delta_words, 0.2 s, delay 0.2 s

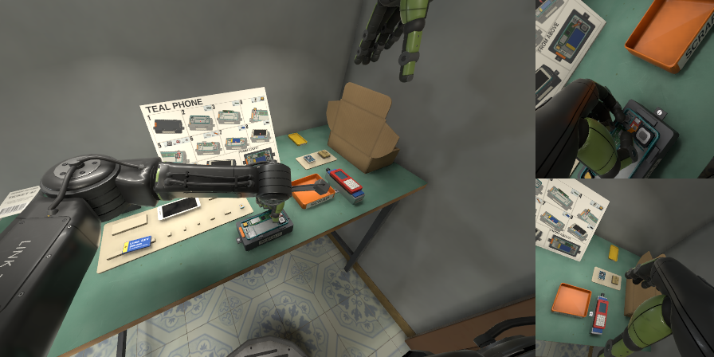R 185 68 352, 0 100 0, -17 0 99, 96, tips 15 -12 123, 21 106 124, 4 106 125, -13 107 122, -28 104 102. L 19 450 336, -1 99 -12, 4 -12 -99, 5, tips 17 -32 107, 18 -62 107, 7 -43 73, -10 -41 64, -21 -39 59. Base. Head -10 42. Camera 487, 0 67 74, 100 0 0

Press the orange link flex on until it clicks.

R right 0 tipaway 0 L up 9 cw 2 open 1t500501500i500501501m500499501r500501501l501500500 B500500500
